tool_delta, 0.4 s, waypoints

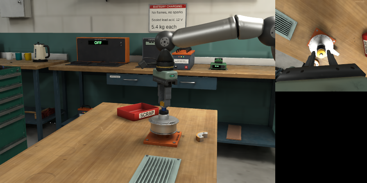R 100 258 1043, 0 100 0, -37 0 93, 39. Camera 406, 0 21 98, 100 0 0

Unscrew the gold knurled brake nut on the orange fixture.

R500501500500500477461
